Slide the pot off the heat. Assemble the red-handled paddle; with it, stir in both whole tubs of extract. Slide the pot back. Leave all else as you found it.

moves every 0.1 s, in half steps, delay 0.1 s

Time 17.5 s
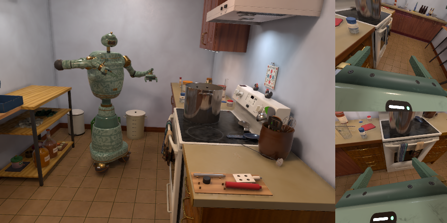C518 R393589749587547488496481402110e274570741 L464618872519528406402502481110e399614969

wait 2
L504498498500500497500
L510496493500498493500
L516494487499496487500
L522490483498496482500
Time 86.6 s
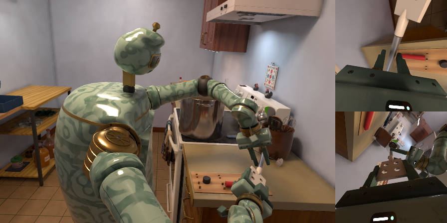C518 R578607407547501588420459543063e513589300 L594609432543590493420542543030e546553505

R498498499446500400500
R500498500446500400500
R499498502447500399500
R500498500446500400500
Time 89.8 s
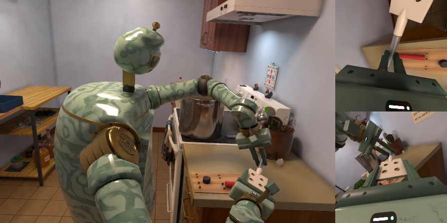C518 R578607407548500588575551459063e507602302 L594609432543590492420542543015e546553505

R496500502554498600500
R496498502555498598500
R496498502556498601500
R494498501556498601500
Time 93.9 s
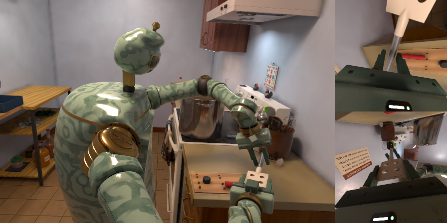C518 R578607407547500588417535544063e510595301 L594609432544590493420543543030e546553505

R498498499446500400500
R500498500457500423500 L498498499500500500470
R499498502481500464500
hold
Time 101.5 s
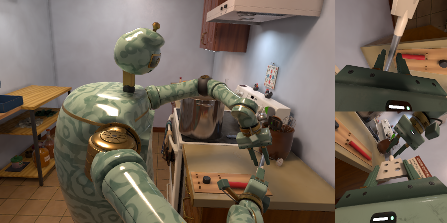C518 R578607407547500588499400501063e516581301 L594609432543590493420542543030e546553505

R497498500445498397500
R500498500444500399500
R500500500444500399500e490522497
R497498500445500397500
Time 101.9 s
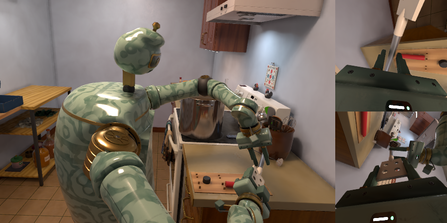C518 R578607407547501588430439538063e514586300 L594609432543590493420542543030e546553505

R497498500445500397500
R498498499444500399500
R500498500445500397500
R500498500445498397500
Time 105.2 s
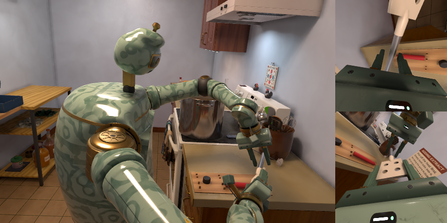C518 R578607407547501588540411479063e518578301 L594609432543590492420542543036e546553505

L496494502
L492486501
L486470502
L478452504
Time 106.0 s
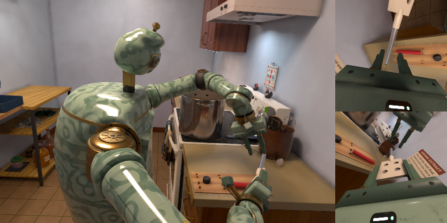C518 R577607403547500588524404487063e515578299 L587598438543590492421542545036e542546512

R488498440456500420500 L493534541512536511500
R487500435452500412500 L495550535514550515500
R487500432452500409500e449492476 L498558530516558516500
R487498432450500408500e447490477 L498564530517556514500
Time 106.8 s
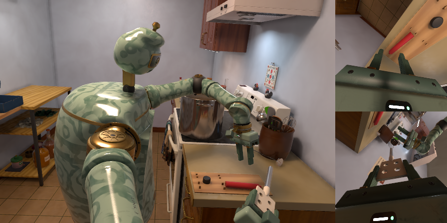C518 R572607377547501588419462544063e493576289 L586622452520598490467516593046e541556520

R498498489451500406500 L501578526517544504500
R499498494450500408500 L501572526515540503500
R497498493450500408500 L499558519513532502500
R497498493452500409500 L499536512509520501500
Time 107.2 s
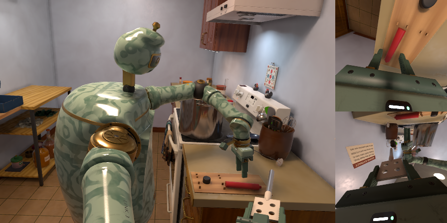C518 R572607374547501588420542543063e490577289 L587639457514599497498503600046e543562518

R499498492450500408500 L500520507504512501500
R499498492448500407500
R498498496452498409500
R497498498451498406500e498500499
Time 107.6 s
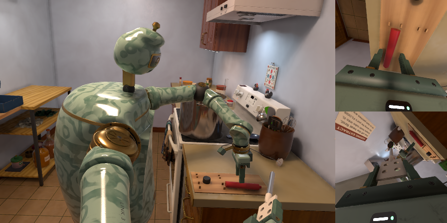C518 R571607372547501588470594515063e489578288 L587643458513599499506500600046e544563518

R498498499449500405500
R500496500450500408500
R500498500450500408500
R497498500450498408500
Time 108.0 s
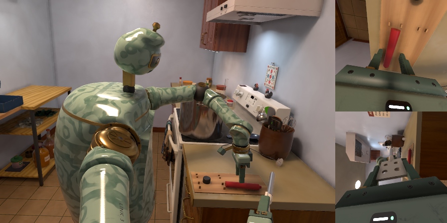C518 R571607372547501588540589478063e488579288 L587642458513599499506500600046e544563518

R497498500452498409500
R500498500454500413500
R500498500462500426500
R499498502474498450500
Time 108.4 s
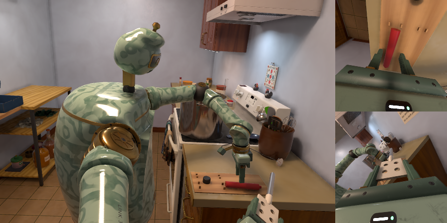C518 R571607372548501588583532455063e487580288 L587642458513599499506500600046e544563518

R499498502485500472500
R500500500495500489500
R498498499
hold
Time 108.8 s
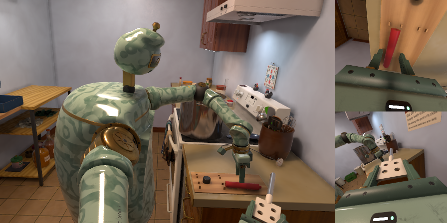C518 R571607372547500588588512453063e487580288 L587642458513599499506500600046e544563518

hold
R499498502 L498506499
L498512499
L498522499500502500500
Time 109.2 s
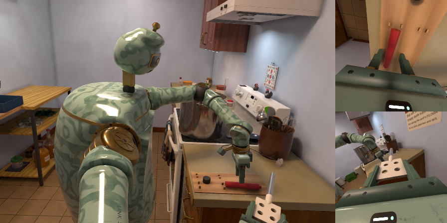C518 R571607372547500588588512453063e487580288 L587644458513599499506500600046e544564517

L498530499
L500532500
L499530502
L497520500
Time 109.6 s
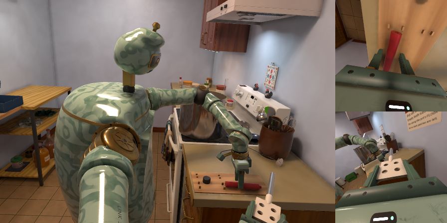C518 R571607372547500588588512453063e487580288 L587651458513599499507500600046e545568516

L497512500
hold
L500500500
L500498500501500498460
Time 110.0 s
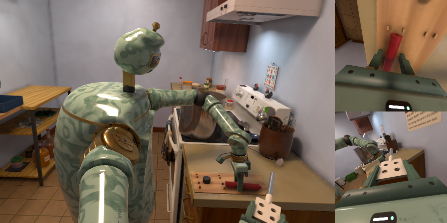C518 R571607372547500588588512453063e487580288 L586653458513599499507500600046e545569516

L500500500500500500460
L497500500500500500462
L497500500
hold
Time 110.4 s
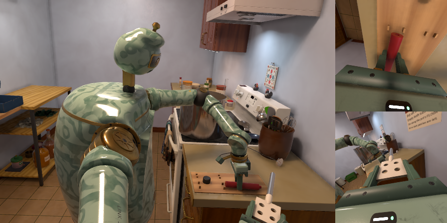C518 R571607372547500588588512453063e487580288 L586652458514599499507500600025e545569516

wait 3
L500490500
R499498502500500497500 L500478500
R500498510494500488500 L502460501498498499500
R504498522487500474500e515504503 L504442505496494499500
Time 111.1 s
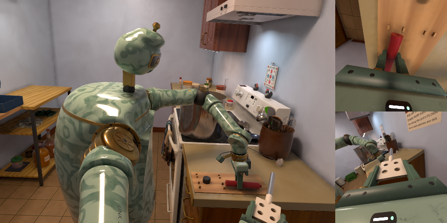C518 R571607372547501588588510453063e488581288 L586649458514599499507500600025e544566517

R507498542476500451500 L518428513491478499500
R510498559463500432500 L534420522485460497500
R510500569456498420500e529550518 L544416528481448496500
R511498571454498416500e526570526 L548416532479444495500
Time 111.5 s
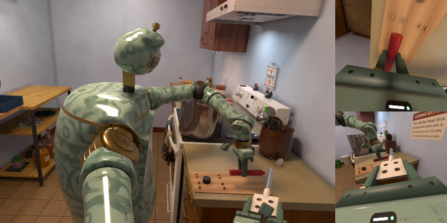C518 R573607383547501588582463456063e494587291 L592633462517598494485509598025e541560523

R512498570454500416500e524576532 L550424533479442492500
R513498565456500417500e529570535 L552434534481440489500
R513498565457498418500e533558536 L555442537482438487500
R512498562461498423500e536544535 L554452538482438484500
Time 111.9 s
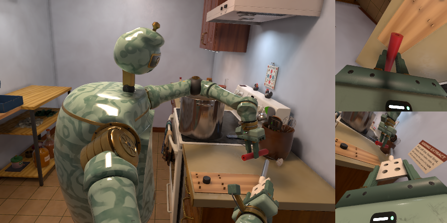C518 R576607398547501588539410480063e501602299 L603617469527595488444526579025e537557528

R509496546470500442500e528526527 L550460533483442483500
R504498530481500464500e517514517 L541466524486448485500
R500498514492500484500 L517478500493466490500
R499498502 L496490478496484495500
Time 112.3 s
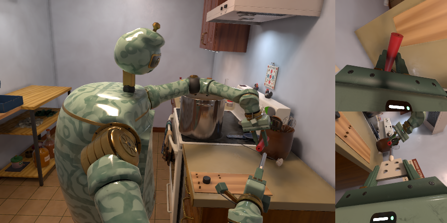C518 R578607407547501588502400499063e506605303 L613609475542590491421541546025e536556529

L489496475
L490498483
L493498493
hold
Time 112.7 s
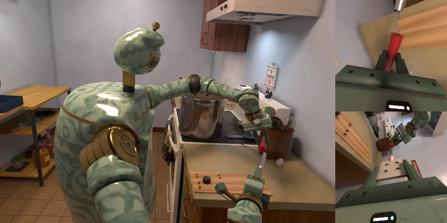C518 R578607407547501588502400500063e506605303 L612608471543590492420542543025e537556528

hold
R499498502501500498500
hold
hold
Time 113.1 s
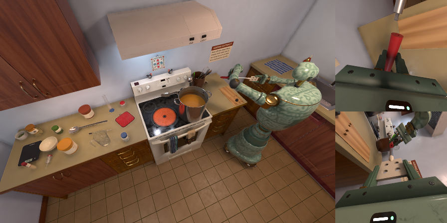C551 R750755583401500512500400502063e874753553 L679757591492590543489542410025e653704501

hold
L503500501
L506500501
R502498499 L512500504
L516502506
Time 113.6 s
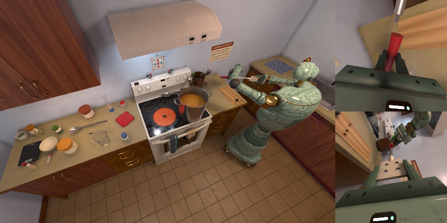C551 R750755583401501512500400502063e874753553 L681757592492590543489542410025e653704502

L517502508501500502500
L516502506
L512502504
L508500502
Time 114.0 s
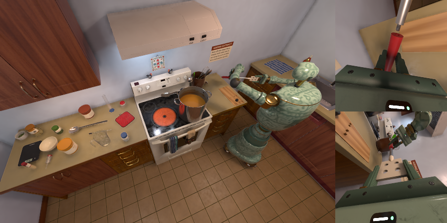C551 R750755583401500512500400502063e874753553 L683758594491590543489542410025e655704505

hold
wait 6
L503498498
L508498497
L511498498
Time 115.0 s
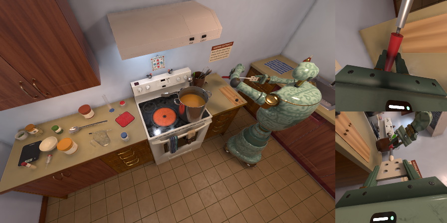C551 R750755583401500512500400502063e874753553 L684758594491590543489543410025e656704505

L512498497
L512498497
L511498498
L509498499
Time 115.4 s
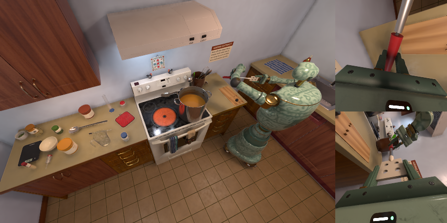C551 R750755583401501512500400502063e874753553 L687758593491590543488542410025e656704506

hold
hold
hold
hold
R496498498455500508500
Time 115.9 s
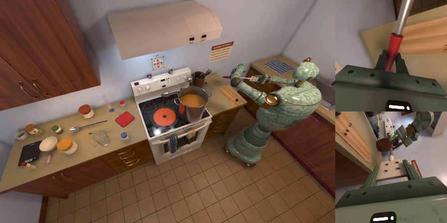C551 R751755583401501512500400502063e874753553 L687758593491590544488542410025e656704506

R496498498411500514500e497500502
R497496499397500515500
R497498499393500516500
R496498498395500515500
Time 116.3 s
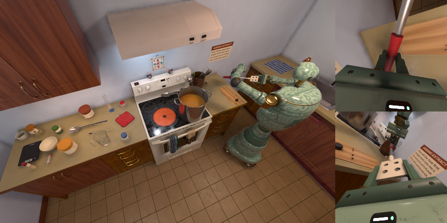C551 R751755583401500512508428569063e874752553 L687758593491590543488542410025e656703506

R496498498395500515500
R496498498393500516500
R498498497395500515500
R498498497395500515500
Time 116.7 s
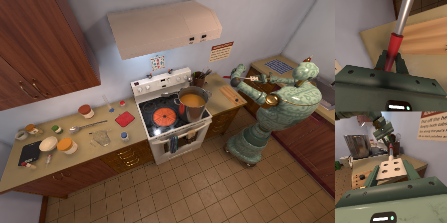C551 R751755583401500512512510599063e874750554 L687758593491590543488542410025e656703506

R496498498393500516500
R496500498393500516500
R498498497393500516500
R498498497392500514500
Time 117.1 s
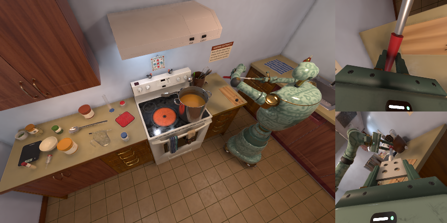C551 R751755583401500513509573568063e875748555 L687758593491590543488542410025e656703506

R496498498393498516500
R496500498393498516500
R497498495395498515500
R497498495395500515500
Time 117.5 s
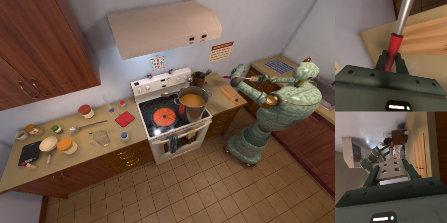C551 R751755583401500513499600493063e875746556 L687758593491590543488542410025e656703506

R497498495395500515500
R497498495393498516500e496474515
R497496495393498516500
R495496496395498515500
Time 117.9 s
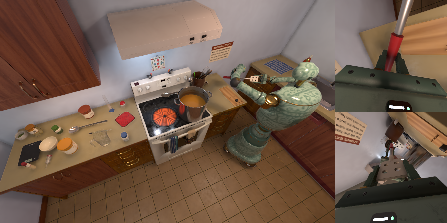C551 R751755583401501513490555417063e875742558 L687758593492590543488542410025e656703506

R497496495396498516500
R497498495394500517500
R497496495393500516500
R496496498393498516500e491464518
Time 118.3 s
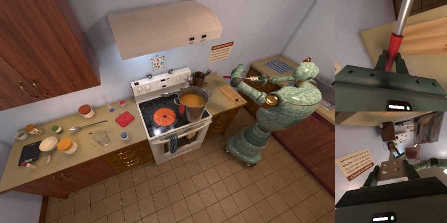C551 R751755583401501513487487402063e874736560 L687758593492590543488542410025e656703506

R496496498394500517500
R496496498396500516500
R498496497396500516500
R498496497394500517500e489476512
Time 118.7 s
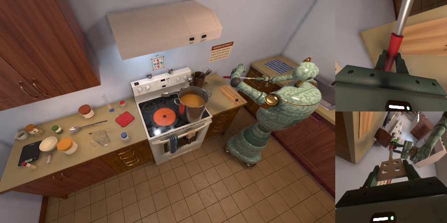C551 R751755583401501513492419443063e873731563 L687758593492590543488542410025e656704506

R496498498394500517500
R497496499393500516500
R497496499393500516500
R499498498396500516500
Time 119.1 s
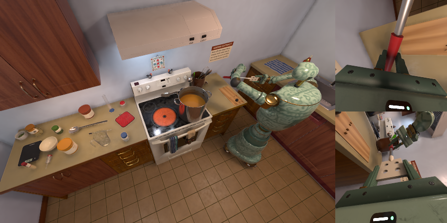C551 R751755583401501512502402520063e871726565 L687758593492590543489542410025e656704506

R498498497402500515500e491480508
R497498499439500509500
R496498498479500504500
hold
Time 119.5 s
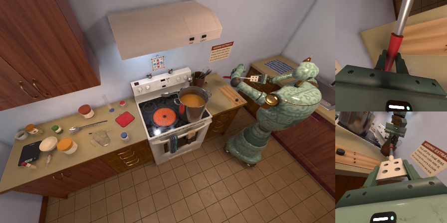C551 R751755583401500512507422562063e870724566 L687758593491590543488542410025e656704506

hold
L503498498500498500515
hold
hold
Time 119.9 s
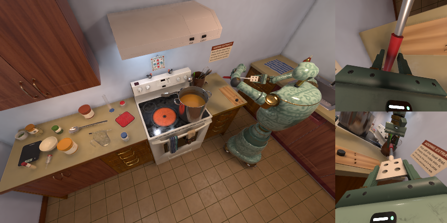C551 R750756583401501512507422563063e870724566 L688758593491590543489542410040e656703506

hold
R502496499508500502500
R502496499550500496500
R501496497594500490500 L500500500
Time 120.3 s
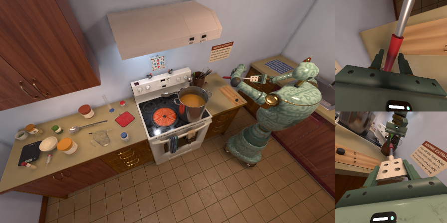C551 R750755583401501512505413549063e870725565 L688758593491590543489542410040e656703506

R501498497612498488500
R500498500615498486500
R500498500615500486500e504516495 L500500500
R501498497617500488500
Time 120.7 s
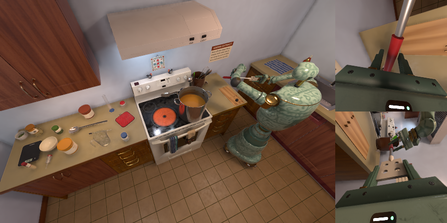C551 R750755583401501512493412454063e872729564 L687758594491590543489542410040e657704506

R501498497615498489500 L502500499
R502498499615498486500 L502500499
R500496500615500486500
R499496498614500487500e505528489
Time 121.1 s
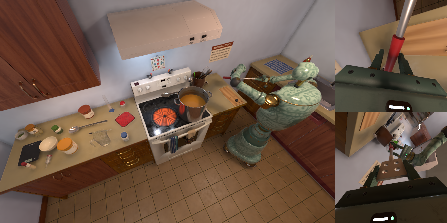C551 R750755583401502512488482402063e873734562 L688758594491590543489542410040e657704506

R501498497615500489500
R502498499615498489500
R502498499614498487500
R500496500615500486500
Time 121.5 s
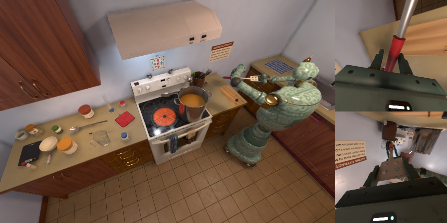C551 R750756583401502512492565425063e874739560 L688758594491590543489542410040e657704506

R499496498617500488500
R501498497615498489500
R502498499612498488500
R500496500614500487500 L500500500
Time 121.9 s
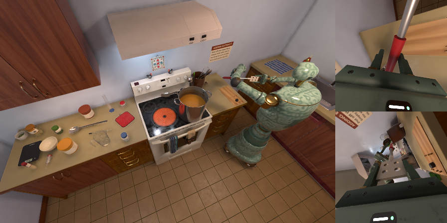C551 R750756583401501512501600493063e874744557 L688758594491590543489542410040e657704506

R500496500615500489500
R499498498615498489500
R499498498615498486500
R500498500615500486500
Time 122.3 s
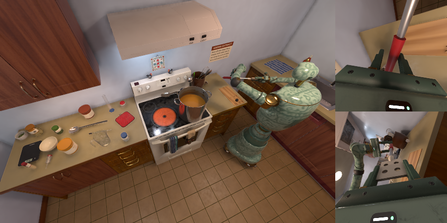C551 R750755583401502512511559580063e874747556 L688758594491590543489542410040e657704506

R502496499614500487500
R501496497615498489500
R499496498614498487500
R500498500614500487500
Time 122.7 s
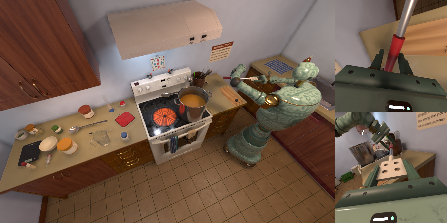C551 R750755583401501512512484598063e874750555 L688758594491590543489542410040e657704506

R499498498614498487500e497514492
R499496498608498489500 L501498497500500500460
R499496498565500493500
R499498496521500498500
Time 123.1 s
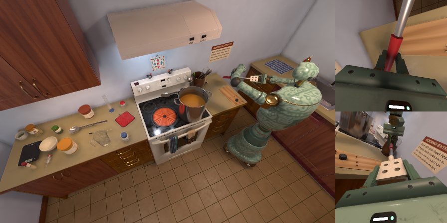C551 R750755583401501513507423563063e874751554 L688758594491590543489542410025e657704506

hold
R499498498492500503500
R500498500451500509500
R500498500406500514500
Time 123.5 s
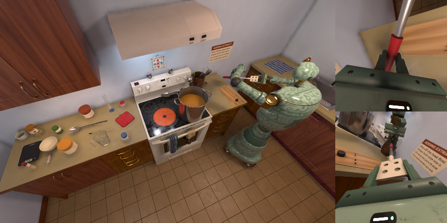C551 R750755583401501513509433574063e874751554 L688758594491590543489542410025e657704506

R501498497388500516500
R501498497387500517500
R501498497387500517500
R501498497386500516500
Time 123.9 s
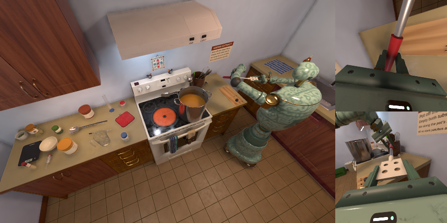C551 R750755583401500513513526596063e874749555 L688758593491590543489542410025e657704506

R501498497384498517500
R501498497384498517500
R501498497386498516500
R499498496387498517500
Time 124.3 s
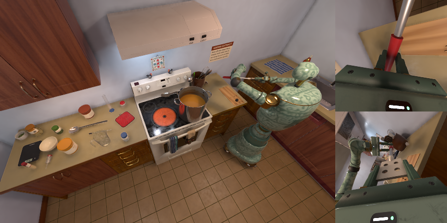C551 R750755583401501513507587548063e874747556 L688758593491590543489542410025e657704506

R499498496387498517500
R499496496387498517500
R499498496387498517500e500474514
R499498496387498517500
